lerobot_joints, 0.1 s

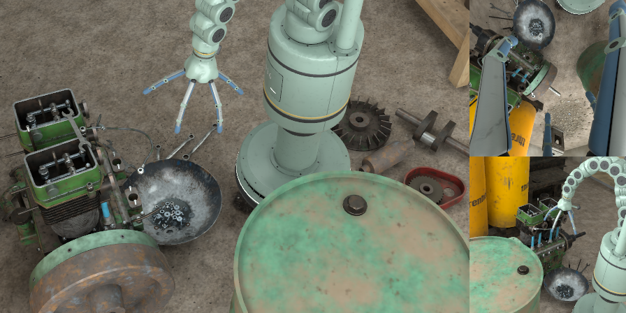R joints -19 7 0 28 -2 13 -56, 446 135 849, 15 2 -99, 22 97 5, 182, tips 0 -100 191, 138 -45 165, 59 81 192, -59 81 192, -138 -45 165. Torso joints 27. Camera 847 1316 2221, -25 -56 -79, -93 37 3
{"j1.pos": -19.1, "j2.pos": 7.4, "j3.pos": -0.4, "j4.pos": 27.9, "j5.pos": -1.6, "j6.pos": 12.6, "j7.pos": -56.5, "grip.pos": 100, "thumb_x.pos": 0.0, "thumb_y.pos": -100.2, "thumb_z.pos": 191.5, "index_x.pos": 138.2, "index_y.pos": -44.9, "index_z.pos": 165.4, "middle_x.pos": 58.8, "middle_y.pos": 80.9, "middle_z.pos": 191.5, "ring_x.pos": -58.8, "ring_y.pos": 80.9, "ring_z.pos": 191.5, "little_x.pos": -138.1, "little_y.pos": -44.9, "little_z.pos": 165.5, "t1.pos": 27.3}

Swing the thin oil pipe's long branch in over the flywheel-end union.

{"j1.pos": -14.5, "j2.pos": 8.0, "j3.pos": -0.5, "j4.pos": 30.0, "j5.pos": -3.2, "j6.pos": 8.7, "j7.pos": -57.0, "grip.pos": 100, "thumb_x.pos": 0.0, "thumb_y.pos": -100.1, "thumb_z.pos": 191.5, "index_x.pos": 138.1, "index_y.pos": -44.9, "index_z.pos": 165.4, "middle_x.pos": 58.7, "middle_y.pos": 80.8, "middle_z.pos": 191.6, "ring_x.pos": -58.7, "ring_y.pos": 80.8, "ring_z.pos": 191.6, "little_x.pos": -138.1, "little_y.pos": -44.9, "little_z.pos": 165.4, "t1.pos": 27.3}
